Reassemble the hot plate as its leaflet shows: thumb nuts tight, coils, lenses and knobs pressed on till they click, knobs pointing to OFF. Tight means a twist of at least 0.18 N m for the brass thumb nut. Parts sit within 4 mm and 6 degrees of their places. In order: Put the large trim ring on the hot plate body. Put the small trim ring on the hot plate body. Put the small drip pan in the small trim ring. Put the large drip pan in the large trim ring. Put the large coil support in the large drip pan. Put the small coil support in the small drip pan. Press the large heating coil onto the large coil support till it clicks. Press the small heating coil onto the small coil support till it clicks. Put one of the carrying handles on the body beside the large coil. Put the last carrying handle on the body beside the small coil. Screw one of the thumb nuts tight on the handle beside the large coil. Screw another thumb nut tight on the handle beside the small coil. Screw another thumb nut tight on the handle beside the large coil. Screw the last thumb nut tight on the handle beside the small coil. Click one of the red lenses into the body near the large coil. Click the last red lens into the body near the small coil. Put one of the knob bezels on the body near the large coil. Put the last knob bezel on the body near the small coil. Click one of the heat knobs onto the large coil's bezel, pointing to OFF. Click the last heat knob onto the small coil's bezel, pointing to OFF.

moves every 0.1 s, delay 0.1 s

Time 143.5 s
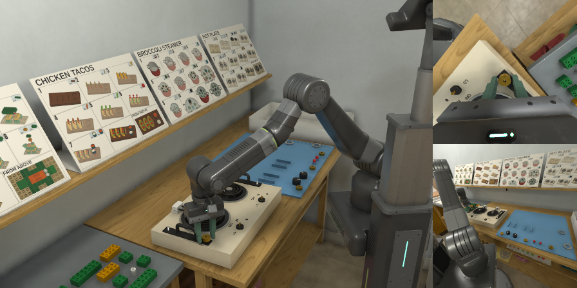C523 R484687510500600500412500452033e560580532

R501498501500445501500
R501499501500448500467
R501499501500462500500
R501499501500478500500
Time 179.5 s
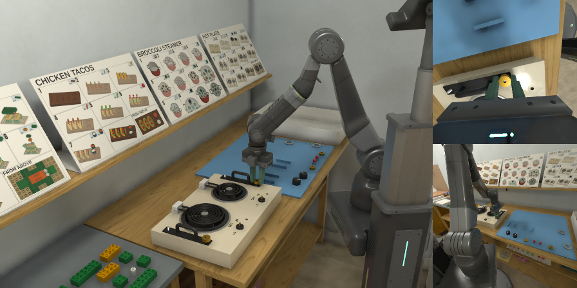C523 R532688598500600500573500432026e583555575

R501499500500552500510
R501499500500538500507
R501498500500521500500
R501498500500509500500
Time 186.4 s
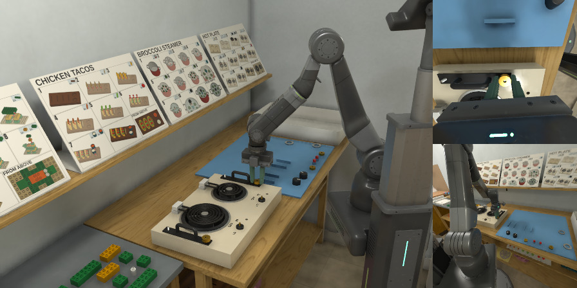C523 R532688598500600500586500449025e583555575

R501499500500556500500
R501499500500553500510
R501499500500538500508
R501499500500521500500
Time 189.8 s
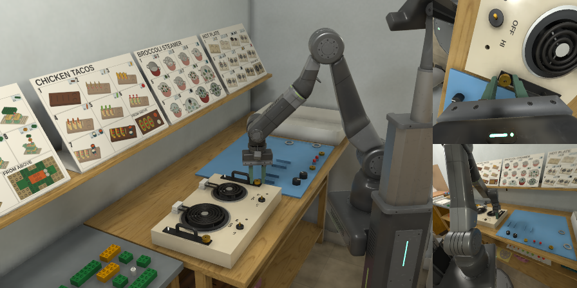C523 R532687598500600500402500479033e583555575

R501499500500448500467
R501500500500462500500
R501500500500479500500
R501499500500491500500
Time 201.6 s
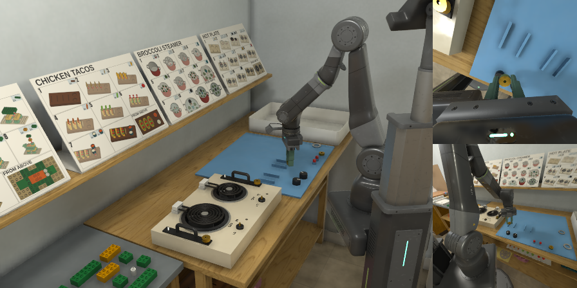C523 R562681620501600501485499599025e602548582

R452497460500474500500
R452497460499474501500
R452497459499475501500
R452498460499475501500
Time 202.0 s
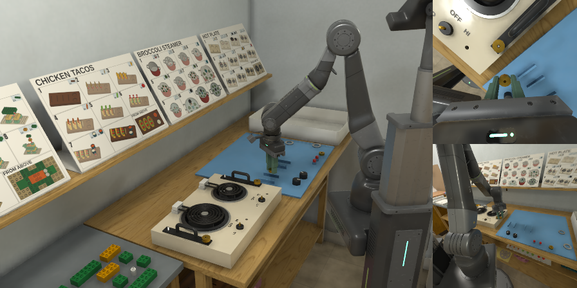C523 R544680604501600501454499589025e596550577

R452497460499475500500
R451497460499475500500
R451497459499475501500
R452497460500475501500
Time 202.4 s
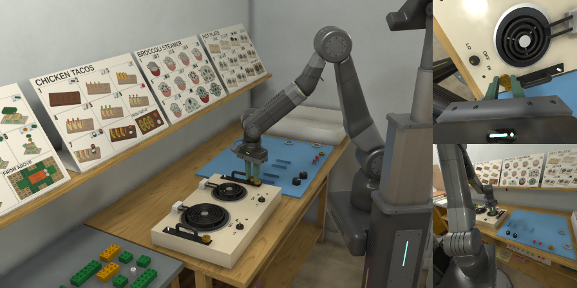C523 R521679584501600501422500562025e583555568

R452497460500475501500
R452498460499475500500
R452498460499475500500
R452497461499475501500
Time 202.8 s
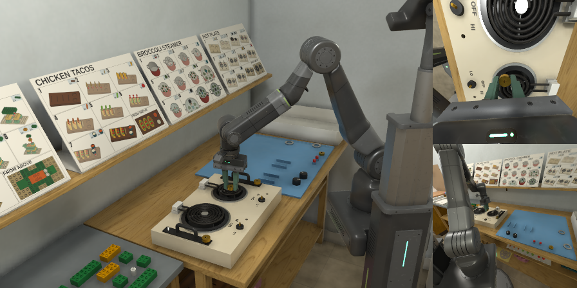C523 R503678568501600501406500534025e574560561

R452496461500475501500
R453497461500475501500
R453497461499475500500
R456497463499477500500
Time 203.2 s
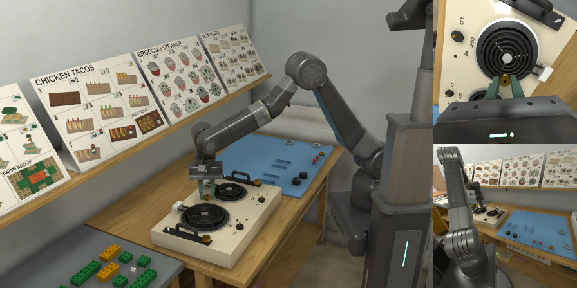C523 R480677548500600501400500492025e559574550

R459497466499479501500
R464498470500480501500
R469499474500482501500
R475501479499484500500
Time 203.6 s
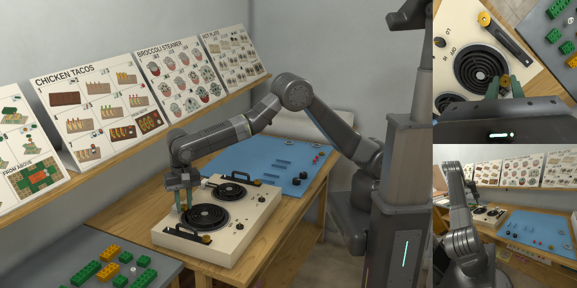C523 R465676535500600501407501464025e551584544

R480503484499486500500
R485506488500492501500
R489508491
R494509496
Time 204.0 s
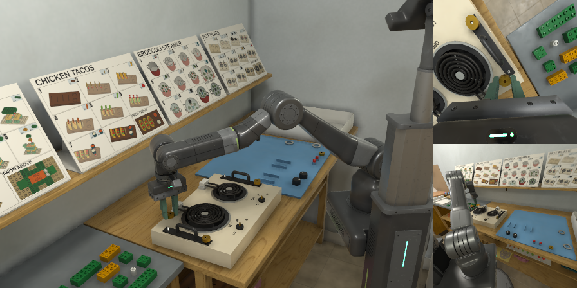C523 R455678527500600501415501447025e544595540

R498510499499500500500
R501505501
hold
R501499501
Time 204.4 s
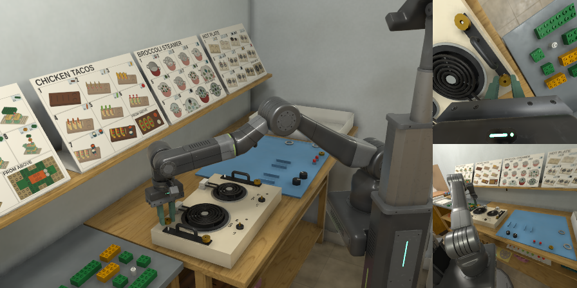C523 R453681525500600500415500447025e543599539

hold
hold
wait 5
R502499502
R502499503
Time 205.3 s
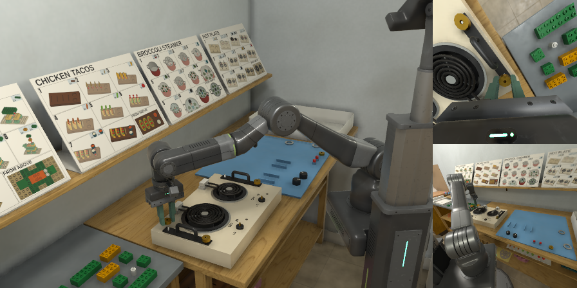C523 R453681525500600500415500447025e543599539

hold
hold
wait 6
R501503501
R501508502
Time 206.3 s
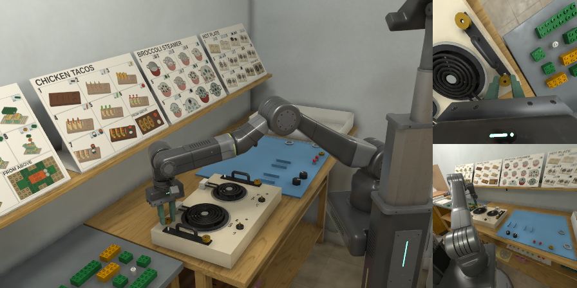C523 R454682526500600500415500447025e543599539

R501509502
R501507501
R501503501
hold
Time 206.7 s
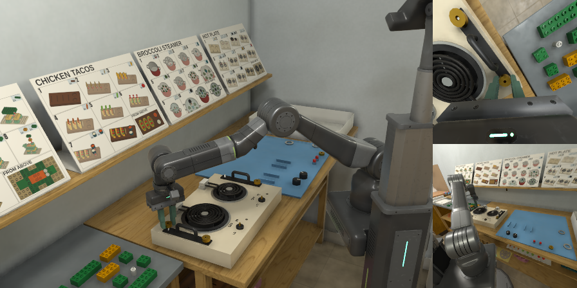C523 R454685526500600500415500447025e542600539

R501499501
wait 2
R501502501
R501505501500502500500
R501504501500512500500
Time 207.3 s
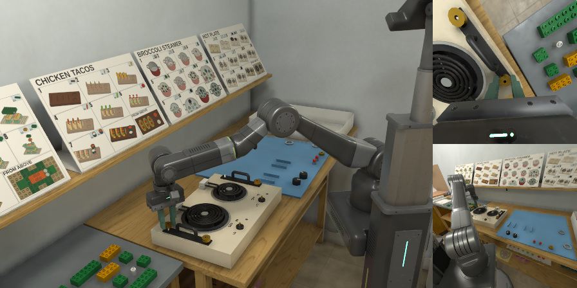C523 R453686526500600500415500447025e542601539

R501501501500525500500
R501500501500540500500
R501500501500550500500
R501500501500555500500
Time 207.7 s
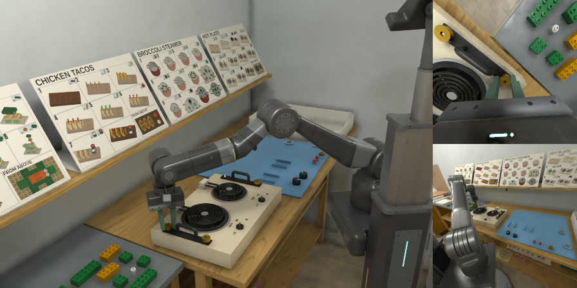C523 R453687526500600500401500489024e541601539

R501500501500556500500
R501500501500556500500
R501500501500556500500
R501500502500556500500
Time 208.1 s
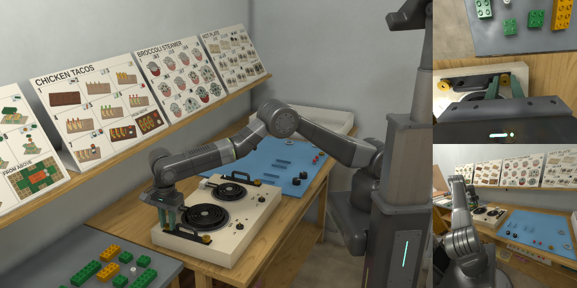C523 R453687526500600500419500558024e541601539

R501500502500555500500
R501500502500555500500
R501500502500556500500
R501499502500556500500
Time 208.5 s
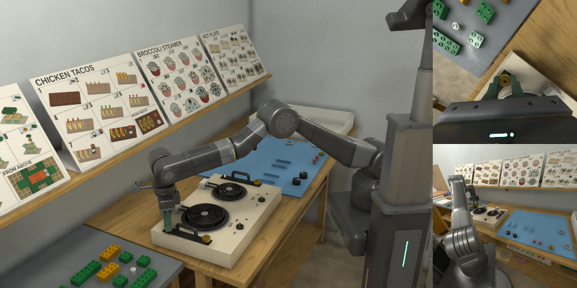C523 R453687526500600500487500599024e541601539

R501499502500556500500
R501499502500556500500
R501499501500556500500
R502499501500556500500
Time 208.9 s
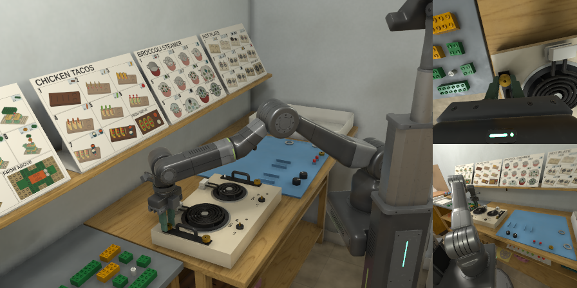C523 R453687526500600500573500569024e541601539

R502499501500556500500
R502499501500556500500
R502499501500556500500
R502499501500556500500
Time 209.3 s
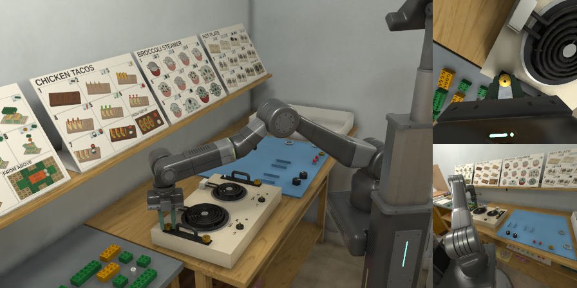C523 R453687526500600500600500503024e542600539

R502499501500554500500
R502499501500545500500
R502499501500534500510
R502499501500524500509
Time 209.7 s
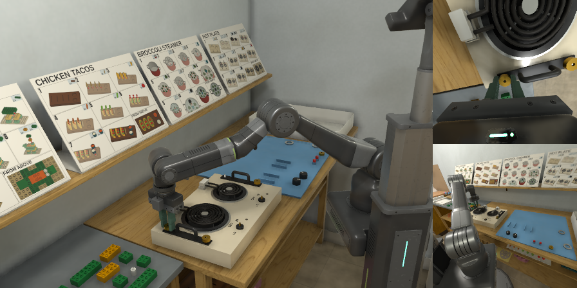C523 R453687526500600500574500433024e542600539

R502499501500516500500
R502499501500508500500
hold
R500499501500500500500
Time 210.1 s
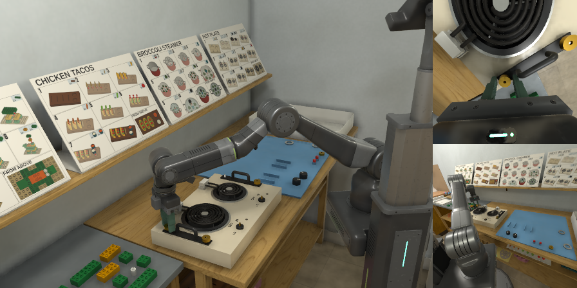C523 R454687526500600500554500416033e542600539

hold
hold
hold
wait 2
R501499500500477500500
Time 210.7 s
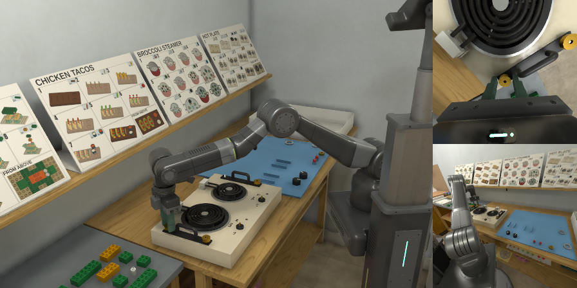C523 R454687526500600500554500416033e542600539

R501500500500454500500
R501500501500445500500
R501499502500445500500
R501499501500445500500
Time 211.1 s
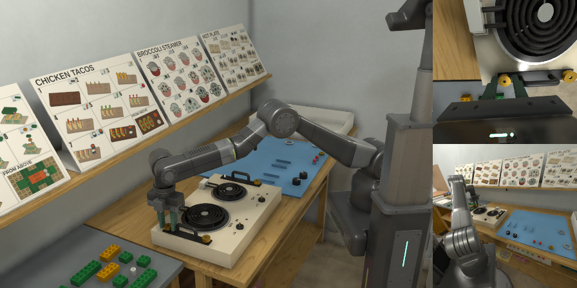C523 R454687526500600500597500474033e542601539

R501499501500444500500
R501499501500444500500
R501499501500444500500
R501499501500444500500
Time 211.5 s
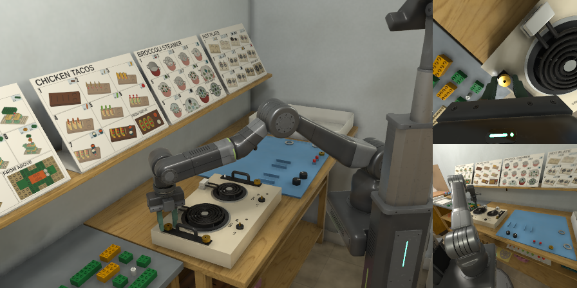C523 R454687526500600500589500545033e542601539

R501499501500444500500
R501499501500445500500
R501499501500445500500
R501499501500444499500
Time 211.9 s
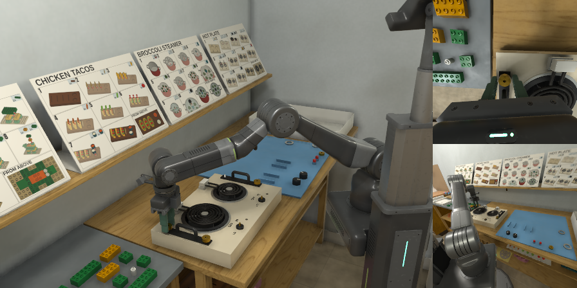C523 R454687526500600500517500599033e542600539

R501499501500444499500
R501500501500444500500
R501500501500444500500
R501499501500444500500
